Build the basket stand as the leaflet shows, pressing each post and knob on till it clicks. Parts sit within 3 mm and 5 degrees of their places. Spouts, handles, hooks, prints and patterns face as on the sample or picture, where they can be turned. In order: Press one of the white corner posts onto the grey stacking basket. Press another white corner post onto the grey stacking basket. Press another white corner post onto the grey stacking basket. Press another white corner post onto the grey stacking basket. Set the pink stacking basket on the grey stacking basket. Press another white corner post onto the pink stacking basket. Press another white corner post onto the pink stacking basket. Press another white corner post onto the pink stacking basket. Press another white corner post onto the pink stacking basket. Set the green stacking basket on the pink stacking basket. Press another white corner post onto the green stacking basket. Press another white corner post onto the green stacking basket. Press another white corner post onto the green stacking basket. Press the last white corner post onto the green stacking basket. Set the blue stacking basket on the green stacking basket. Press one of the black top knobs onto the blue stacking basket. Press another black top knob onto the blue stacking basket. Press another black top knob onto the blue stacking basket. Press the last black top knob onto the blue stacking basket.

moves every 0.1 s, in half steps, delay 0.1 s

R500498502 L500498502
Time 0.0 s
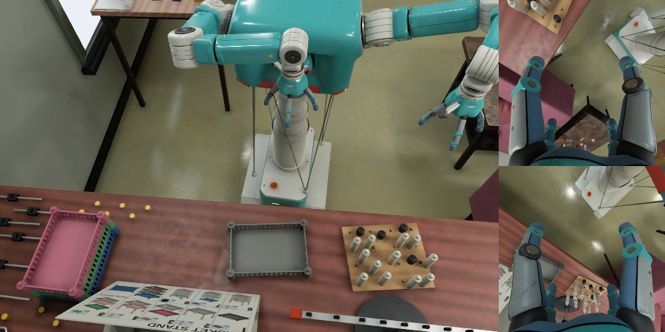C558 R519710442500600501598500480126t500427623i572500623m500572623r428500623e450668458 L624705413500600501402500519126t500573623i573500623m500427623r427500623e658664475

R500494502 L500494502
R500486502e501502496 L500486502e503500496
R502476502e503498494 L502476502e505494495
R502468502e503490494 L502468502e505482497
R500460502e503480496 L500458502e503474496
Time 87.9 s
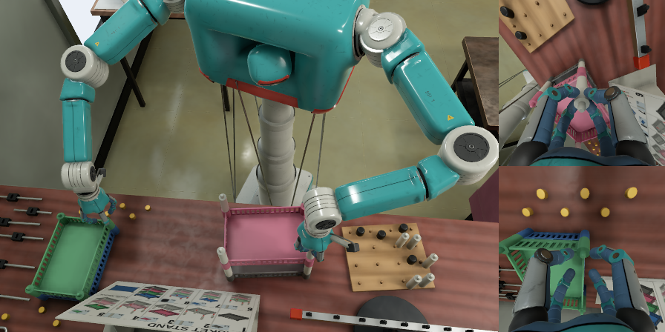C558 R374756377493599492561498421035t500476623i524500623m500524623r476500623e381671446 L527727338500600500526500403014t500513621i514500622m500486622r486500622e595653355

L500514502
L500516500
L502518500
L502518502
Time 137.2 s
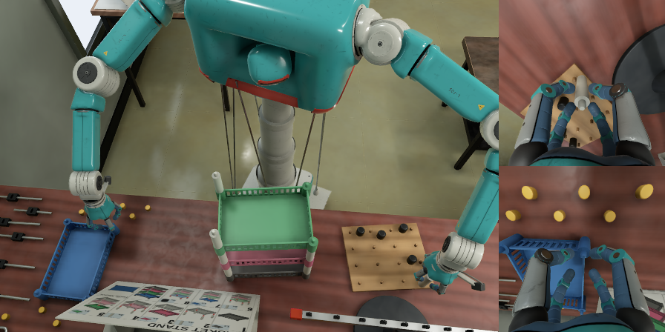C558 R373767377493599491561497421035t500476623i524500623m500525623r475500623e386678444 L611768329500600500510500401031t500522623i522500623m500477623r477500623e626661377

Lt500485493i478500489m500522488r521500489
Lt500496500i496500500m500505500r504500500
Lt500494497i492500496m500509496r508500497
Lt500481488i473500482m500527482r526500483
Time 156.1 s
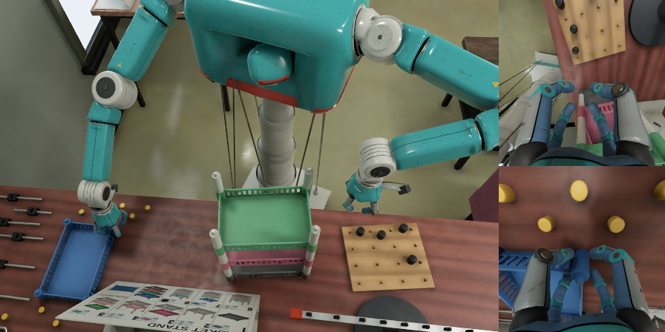C558 R374779376493599491560497420035t500476623i524500623m500525623r475500623e397686439 L562728367500600500553500415034t500524623i524500623m500476623r477500623e627645375

L542600512498486500500e506540508
L531606509498484500500
L518608504500484500500
L507608504500486500500
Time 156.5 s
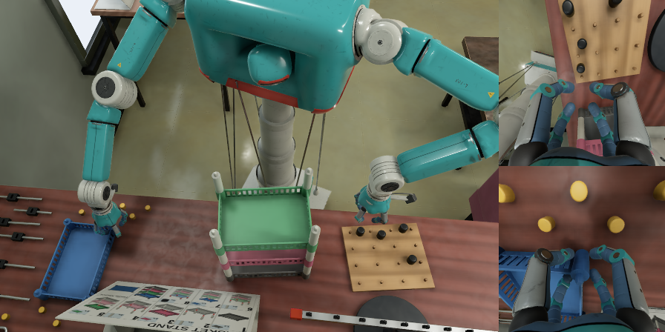C558 R374779377493599491560497420035t500476623i524500623m500525623r475500623e397686439 L572751370500600500562500422034t500524623i524500623m500476623r477500623e629654378

L502594502500490500500
L500574502500494500500
L500544500
L500518500498498500500
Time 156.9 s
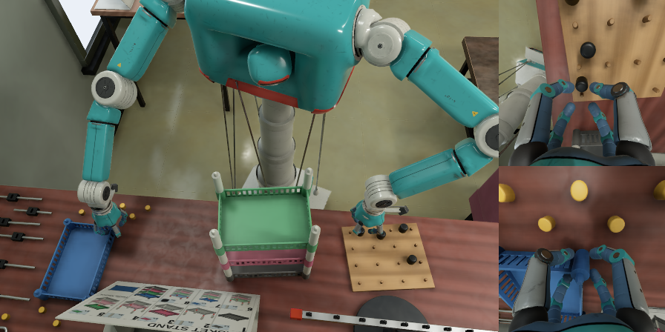C558 R374779376493599491560497420035t500476623i524500623m500525623r475500623e397686439 L573771370500600501568500427034t500524623i524500623m500476623r477500623e625669378

L500504500
hold
hold
Rt500504500i497500500m500496500r504500500
Rt500511500i489500500m500488500r512500500
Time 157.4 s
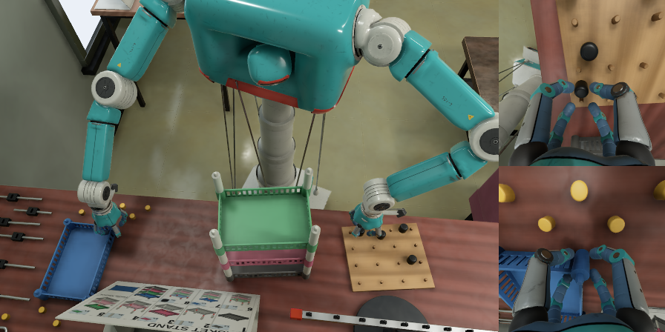C558 R374779376493599491560497420035t500476623i524500623m500525623r475500623e397686439 L573774370500600500569500427034t500524623i524500623m500476623r477500623e625671379

Rt500511500i489500500m500488500r512500500
Rt500504500i493500500m500494499r506500499
Rt500508495i489500493m500486492r514500492
Rt500519487i474500481m500471479r529500479
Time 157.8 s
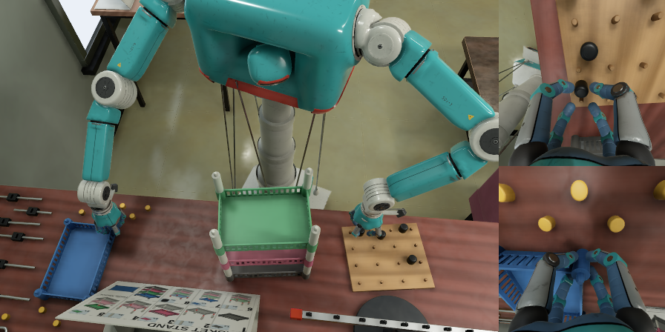C558 R374779376493599491560497420021t500483624i517500624m500518625r482500625e397686439 L573774370500600500569500427034t500524623i524500623m500476623r477500623e625671379

Rt500524482i469500474m500466472r534500472
Rt500523484i470500477m500467474r533500474
Ri471500478m500468475
Rt500522485
hold
E500498
E496481
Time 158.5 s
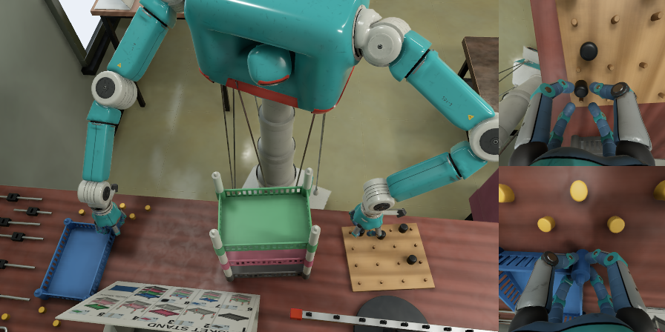C558 R374779376493599491560497420018t500485622i515500621m500516622r484500622e397686439 L573774370500600500569500427034t500524623i524500623m500476623r477500623e625671379

E488454
E481429
E478419
E482433
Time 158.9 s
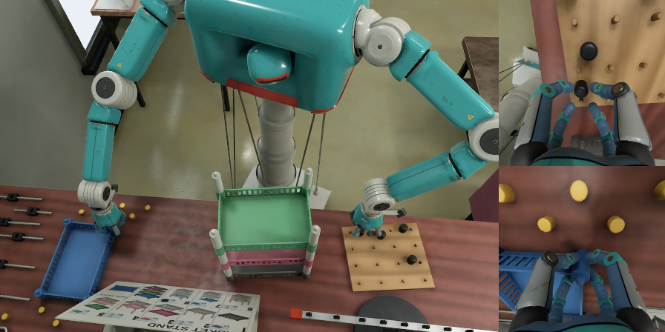C558 R374779376493599491560497420018t500485622i515500621m500516622r484500622e397686439 L573774370500600500569500427034t500524623i524500623m500476623r477500623e625671379

hold
hold
hold
hold
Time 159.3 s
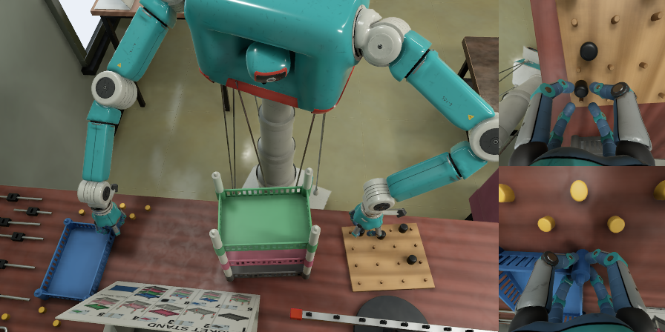C558 R374779376493599491560497420018t500485622i515500621m500516622r484500622e397686439 L573774370500600500569500427034t500524623i524500623m500476623r477500623e625671379

hold
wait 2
R500494500493500507500
R500490500486500512500
R501484504489500509500i472499480m499468475
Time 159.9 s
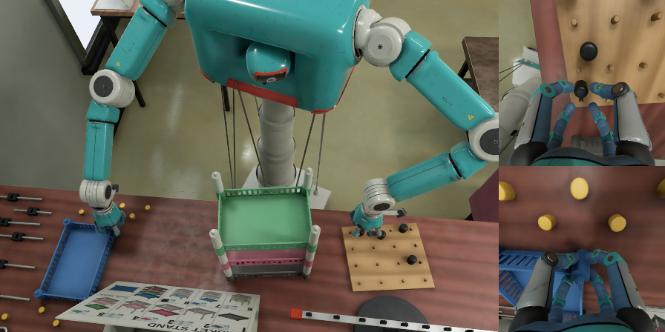C558 R374779376489599488560497420018t500485622i515500621m500516622r484500622e395686440 L573774370500600500569500427034t500524623i524500623m500476623r477500623e625671379

R502476502
R500462498t500524483i470499478m499466472r535499471
R500448498t500526480i467499473m499463467r538500465
R498428500t500529476i464499468m499460461r541500459
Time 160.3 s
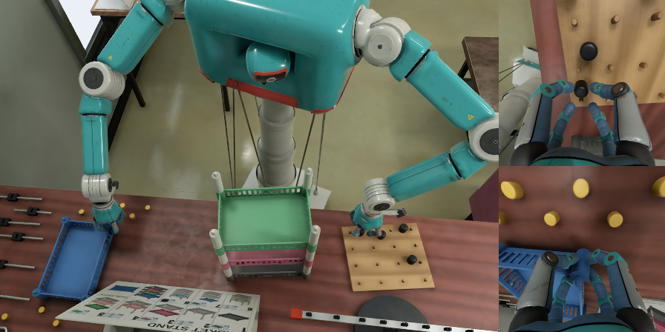C558 R374774376487598485560496420018t500485622i515500621m500516622r483500623e389682444 L573774370500600500569500427034t500524623i524500623m500476623r477500623e625671379

R500412500t500530475i463500466m499459459r542500457
R500398498m499459459e457436519
R500394500498500502500m499459459e462434517
R498394502e466434518
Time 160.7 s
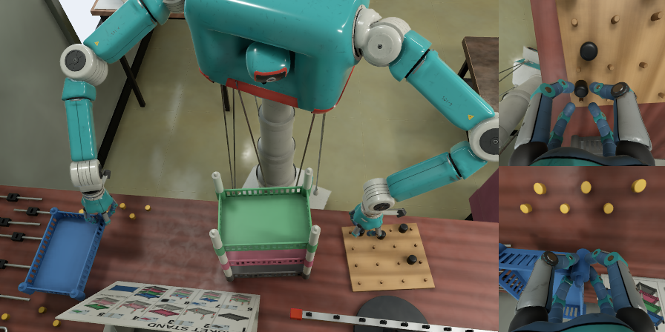C558 R374755376487598486561496421017t500485621i515500621m500516622r483500623e380671448 L572774370500600500569500427034t500524623i524500623m500476623r477500623e625671379

R500394502
R500394500
R500392498
R500392500
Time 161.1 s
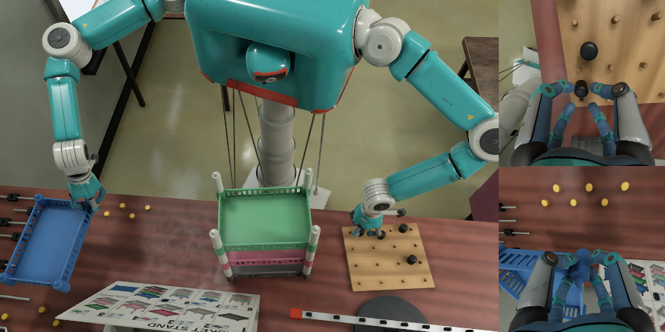C558 R374736377487598485561496420017t500485621i515500621m500516622r483500623e374658452 L572774370500600500569500427034t500524623i524500623m500476623r477500623e625671379

R500392500
R500392500
R502392500i463499467m499459458r542500456e493446509
R504392500e497446506
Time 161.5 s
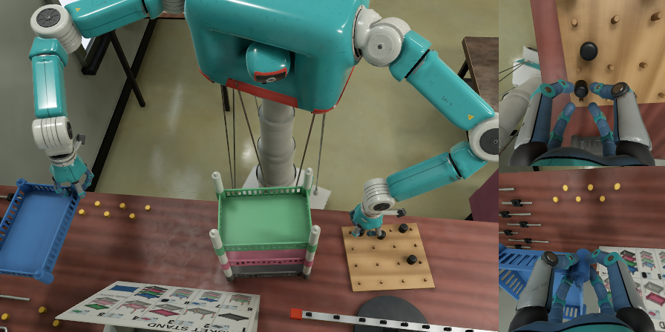C558 R374710376487598485561496421017t500485621i515500621m500516622r483500623e371647455 L572774370500600500569500427034t500524623i524500623m500476623r477500623e625671379

R508396501e500450504
R526406501498498502500e502458502
R546416500498494502500e504464499
R557442499498482502500e504476497
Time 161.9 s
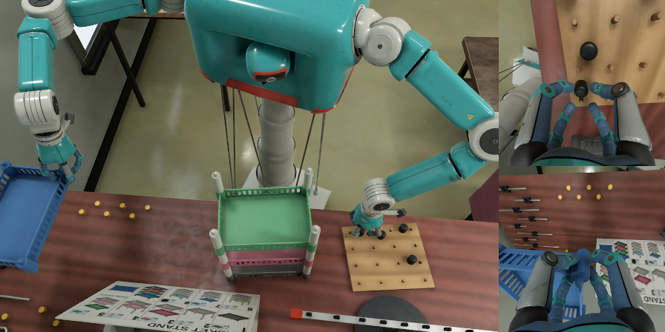C558 R378690376488598485562496422017t500485621i515500621m500516622r484500623e371636456 L572774370500600500569500427034t500524623i524500623m500476623r477500623e625671379

R561462499498468502500e505484493
R563478500498462500500i463499468m499459458e505490493
R564484502498462500500m499459458 Le497498496
R566488502500462502500m499459458
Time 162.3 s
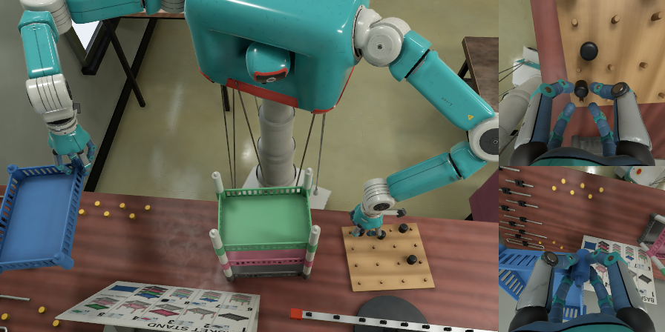C558 R391683376491598483578496437017t500485621i515500621m500516622r484500623e372632454 L572774370500600500569500427034t500524623i524500623m500476623r477500623e625671379

R566486500498462502500m499459458
R564488500498462502500m499459458
R564488500496462500500t499529476m499459458
R566488500496462500500i463499469m499459458
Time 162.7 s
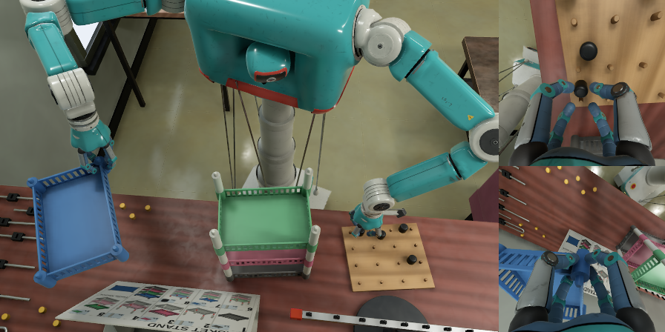C558 R405681376496598481592496462017t500485621i515500621m500516622r484500623e374632451 L572774370500600500569500427034t500524623i524500623m500476623r477500623e624671378

R564488502498462500500i463499469m499459458r542500455
R564486502498462502500i463499469m498459458
R564486500498462502500i463499469m498459458
R566486500498462500500i463499469m498459458
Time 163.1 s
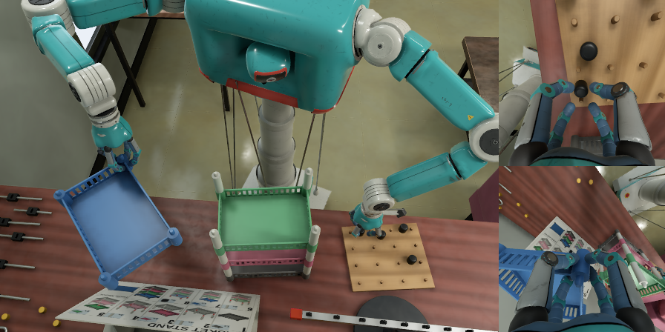C558 R417680376501598480599496486017t500485621i515500621m500516622r484500623e376632447 L573774370500600500569500427034t500524623i524500623m500476623r477500623e624671378

R564488500498464498500i463499469m498459458
R564488502498464500500i463499469m498459458
R564488502496462500500t499529476i463499469m498459458
R566486500496462500500m498459458
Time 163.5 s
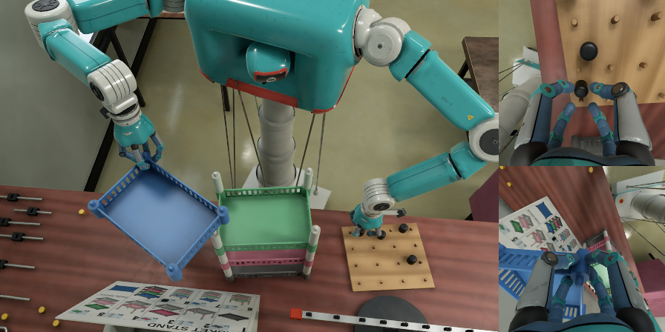C558 R432678376507598482598496518017t500485621i515500621m500516622r484500623e380632440 L572774370500600500569500427034t500524623i524500623m500476623r477500623e624671378

R564486500498462500500m498459458
R564488500498462498500m498459458
R564488502498462498500i464499470m498459458
R564488502498464500500i464499470m498459458e534492468
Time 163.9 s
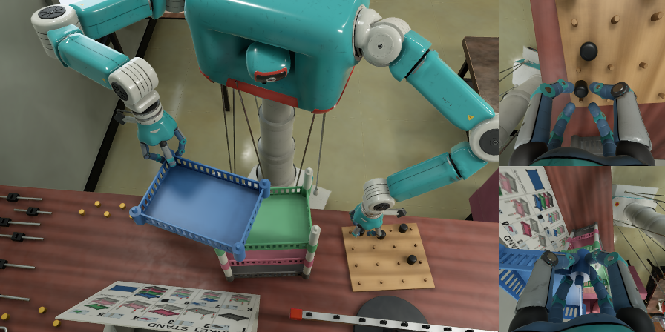C558 R446676376512598484589496545017t500485621i515500621m500516622r484500623e386632433 L573774370500600500569500427034t500524623i524500623m500476623r477500623e624671378

R564490500498464500500t499529476i464499470m498459457r542500454
R566496500498464498500t499529476i464499470m498459457
R564502502498466498500t499529476i464499470m498459457
R554520501498478498500t499529476i464499470m498459457
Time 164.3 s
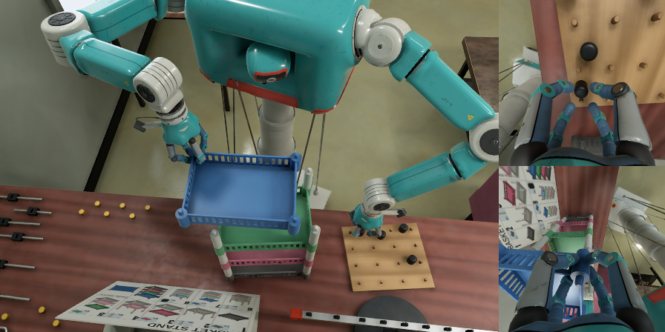C558 R461675376516598488574496567017t500485621i515500621m500516622r484500623e394631426 L573774370500600500569500427034t500524623i524500623m500476623r477500623e624671378

R542536501t499529476i464499470m498459457
R522532503t499529476m498459457
R508514503i464499471m498459458
Rt499529477i464499471m498459458
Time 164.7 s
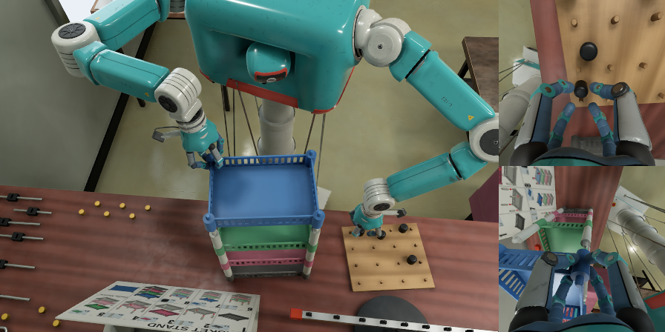C558 R468682376517598489569496572017t500485621i515500621m500516622r484500622e399635422 L573774370500600500569500427034t500524623i524500623m500476623r477500623e624671378

Rt499529477i464499471m498459458
Ri464499471m498459457
Rt499529476i464499471m498459457
R500498502t499529476i464499471m498459457r542500453
R500512502500500496500i464499471m498459457
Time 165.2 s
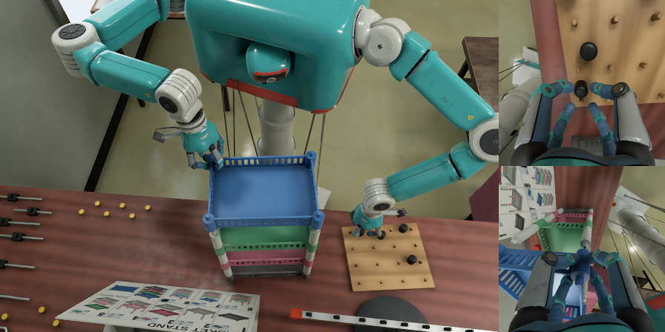C558 R468682376517598489569496572017t500485621i515500621m500516622r484500622e399635422 L573774370500600500569500427034t500524623i524500623m500476623r477500623e624671378

R502524502501498494500i464499471m498459457
R502522502501498494500i464499471m498459457
R502512502t499529477m498459457
R502508502t499529477i464499472m498459457
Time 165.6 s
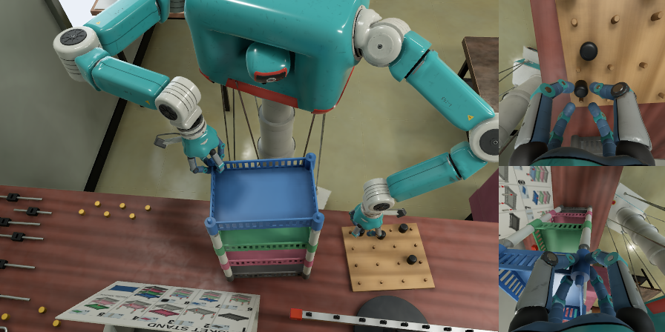C558 R468687376519598491569493572017t500485621i515500621m500516622r484500622e398639422 L572774370500600500569500427034t500524623i524500623m500476623r477500623e624671378

R502508502t499529477i464499472m498459457
R502508502500500500500t499529477i464499472m498459457
R500508502502500502500t499529477i464499472m498459457
R500508502501500504500t499529477i464499472m498459457
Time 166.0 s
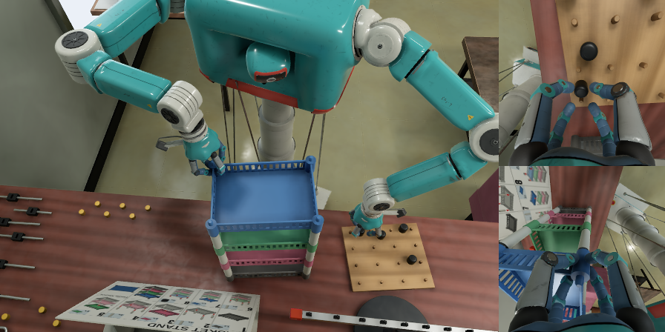C558 R468690376518598491569493572017t500485621i515500621m500516622r484500622e399640422 L572774370500600500569500427034t500524623i524500623m500476623r477500623e624671378

R502504502501500504500t499529477i464499472m498459457
R502500502t499529477i464499472m498459457
R500498502500500500500t499529477i464499472m498459457
Rt499529477i464499472m498459457
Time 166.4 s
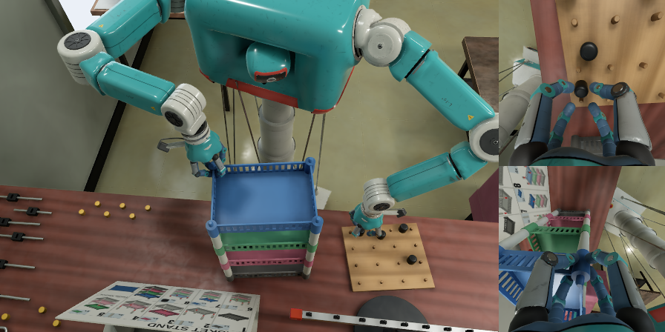C558 R468691376515599493569494572017t500485621i515500621m500516622r484500622e400640421 L573774370500600500569500427034t500524623i524500623m500476623r477500623e624671378

Rt499529477i464499472m498459457
R502500502502500502500t499523484i471499481m498465470r536499468 L500498502
Rt500509496i489500495m499485493r515500492 L500508502
R500498502500500500500t500499500i501500500m500501500r499500500 L500518502
Rt500498500i502500500m500502500r498500500 L500522500
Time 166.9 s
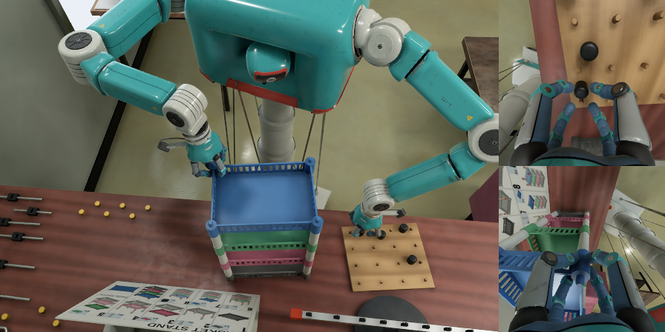C558 R468691376514599494569495572019t500484622i515500621m500516623r483500622e401640420 L573776370500600500569500427034t500524623i524500623m500476623r477500623e624671378

Rt500497500i503500500m500502500r498500500 L500520500
Rt500497500i503500500m500503500r498500500 L502512500
Ri503500500r498500500
Rt500499500
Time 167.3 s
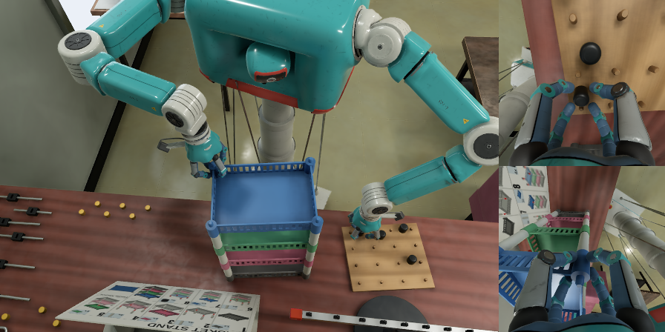C558 R468691376515599493569495572026t500481622i519500621m500520623r480500623e401640420 L573779370500600500568500427034t500524623i524500623m500476623r477500623e623675379

Rt500498501i503500501m500503500r497500500
Rt500497501i503500501m500503500r497500500 Lt500497500i495500500m500504500r504500500
Rt500497501i503500501 Lt500489500i489500500m500511500r511500500
Lt500494500i495500499m500505499r505500499
Rt500498500i502500501m500501500 Lt500490496i484500493m500516493r515500493
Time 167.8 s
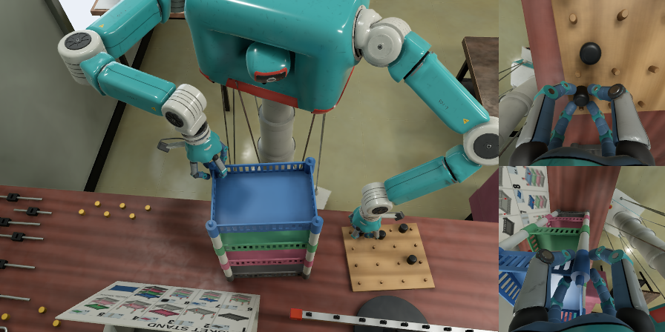C558 R468691376515599493569495572032t500477623i522500622m500523623r477500623e401640420 L573779370500600500569500427023t500518623i518500624m500482624r482500623e623675379

Lt500479487i469500478m500531478r531500479
Rt500499500 Lt500470476i458500461m500542462r541500462
Lt500469474i458500458m500542459r542500459
Lt500470475
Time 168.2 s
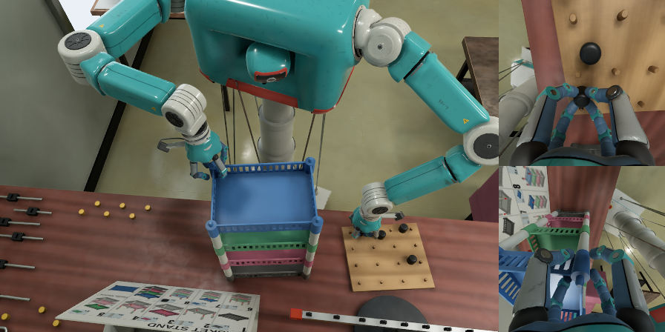C558 R468691376515599493569495572035t500476623i524500623m500524623r476500623e401640420 L573779370500600500569500427017t500515622i515500622m500485622r485500622e623675379

Li459500459r541500460
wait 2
R502472500 L500480502
R500446502e500468502 L500458502
R487424506e493452509 L498430500
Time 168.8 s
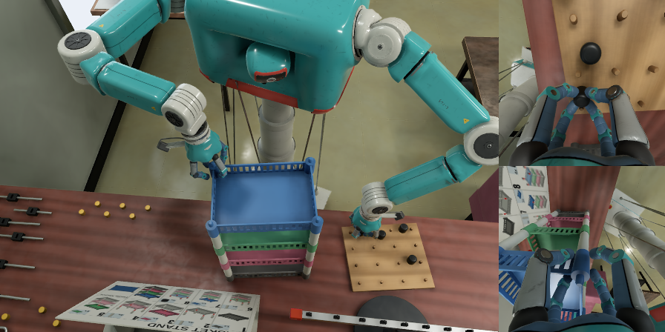C558 R468689376515599493569494572035t500476623i524500623m500524623r476500623e401639420 L573778370500600500569500427016t500515621i515500622m500485622r485500621e623674379

R472416515 L494410499
R442434529 L484396500e515434492
R414462542 L474388497e507434489
R399488548 L467388494e503438488
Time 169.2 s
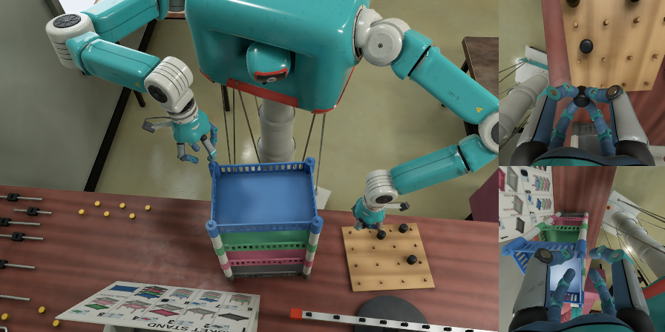C558 R462674379515599493569495572035t500476623i524500623m500524623r476500623e396630425 L571761369500600500569500427016t500515621i515500622m500485622r485500621e627662378

R397502550 L465390494
R397508548 L465390494
R397510548 L463390493502502500500
R397510550 L461390493
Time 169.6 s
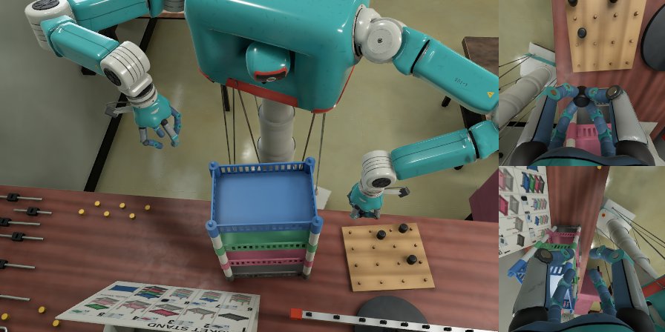C558 R440673389515599493569495572035t500476623i524500623m500524623r476500623e380631441 L563737368500600500569499427016t500515621i515500622m500485622r485500621e627650375

R397510550 L461392493
R397510550 L460392495
R397510550e470496597 L463392493e480458483
R397512550e478492594 L463392493
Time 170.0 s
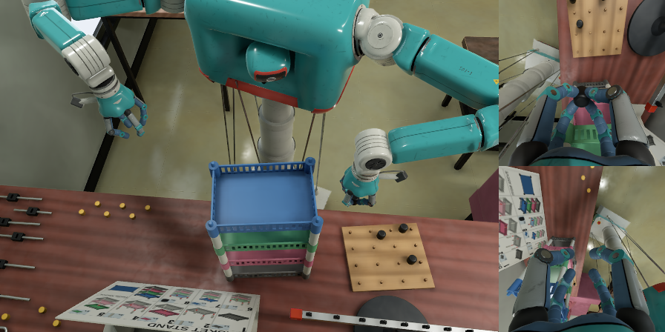C558 R417676399515599493569494572035t500476623i524500623m500524623r476500623e369633462 L555714366500600500568500427016t500515621i515500622m500485622r485500621e624641372

R401514548 L461390493
R416520540 L459392493
R440526529502500502500 L453398490
R468522514 L438412482500502500500
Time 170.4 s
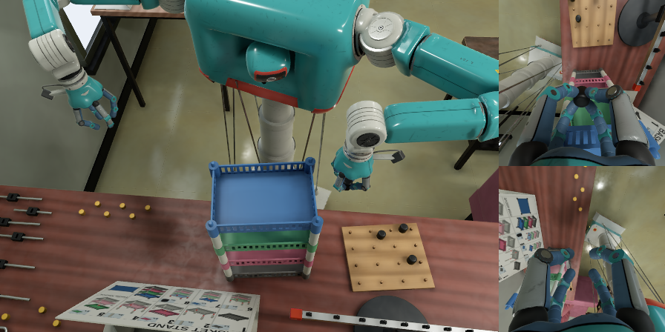C558 R397680409516599493569494572035t500476623i524500623m500524623r476500623e365632481 L546691365500600500568500427016t500515621i515500622m500485622r485500621e618633368

R489512505 L421428474
R498504500 L407452468
L398472465
R502498502 L394486465
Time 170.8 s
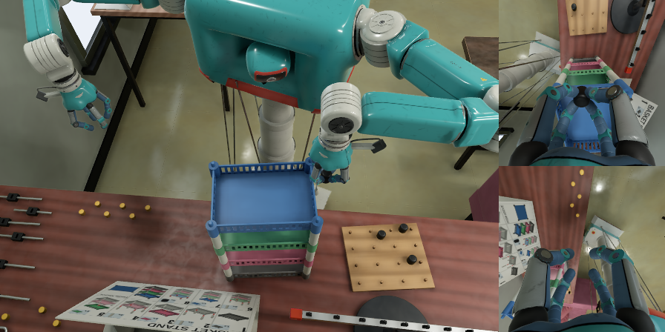C558 R393683410515599493569495572035t500476623i524500623m500524623r476500623e365633484 L530675359500600500567500426016t500515621i515500622m500485622r485500621e601631358

L394490463
L396492463
L394490463
L394490463
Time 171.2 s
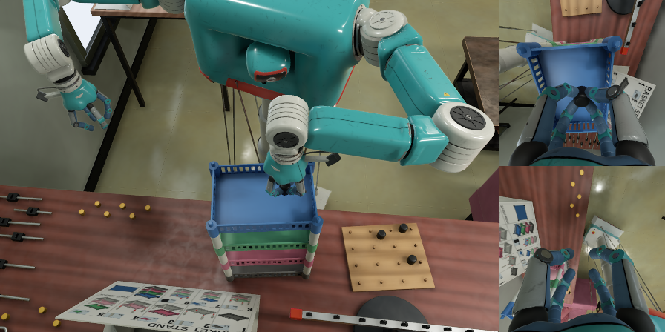C558 R393683410515599493569495572035t500476623i524500623m500524623r476500623e365633483 L507673351501600501567500426016t500515621i515500622m500485622r485500621e578632351

L394490463
L394492463
L398496465
L413506469
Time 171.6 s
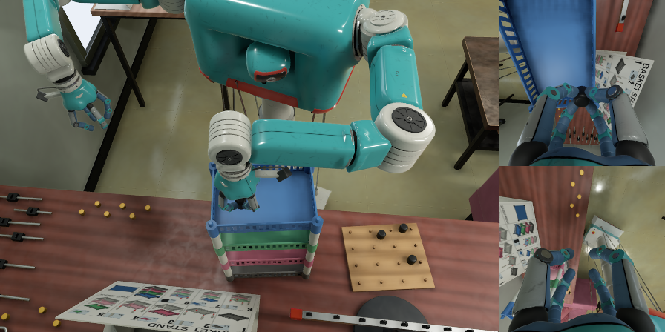C558 R393683410515599493569495572035t500476623i524500623m500524623r476500623e365633483 L483672342501600501567500426016t500515621i515500622m500485622r485500621e554631352

L436516476
L465516488
L490510497
hold
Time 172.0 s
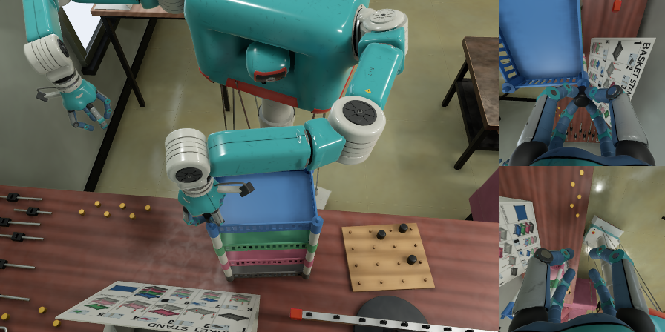C558 R393684410515599493569495572035t500476623i524500623m500524623r476500623e365633483 L469675337501600500567500426016t500515621i515500622m500485622r485500621e538632356

hold
hold
hold
L502504498
L502514498
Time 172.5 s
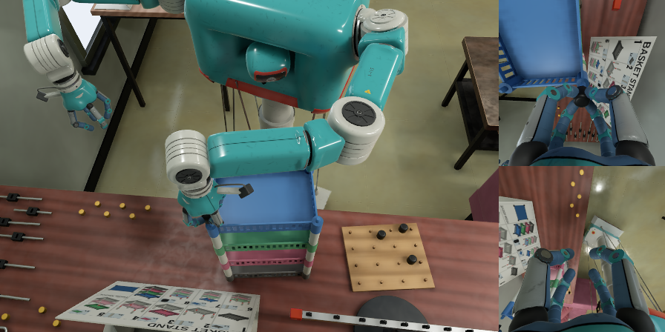C558 R393683410515599493569495572035t500476623i524500623m500524623r476500623e365633483 L469675337500600500567500426016t500515621i515500622m500485622r485500621e538632356

L502518498
L502516500
L502514502
L502514502
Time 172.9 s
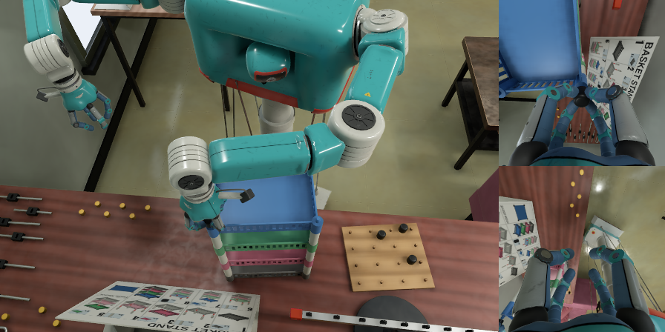C558 R393683410515599493569495572035t500476623i524500623m500524623r476500623e365633483 L469679336500600500567500426016t500515621i515500622m500485622r485500621e538634356

L502516502
L500518502
L500520502
L500528502
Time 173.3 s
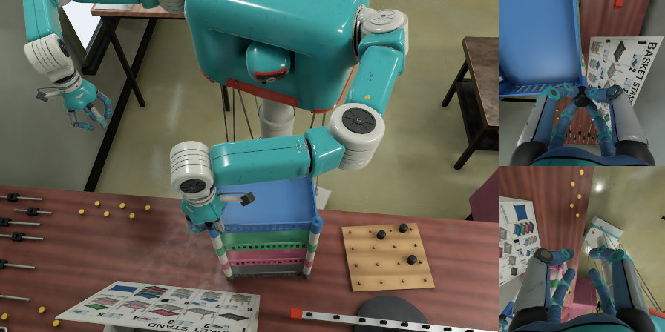C558 R393683411515599493569495572035t500476623i524500623m500524623r476500623e365633483 L469682336500600500567500426016t500515621i515500622m500485622r485500621e539636356

L500530502
L500526502502502498500
hold
hold
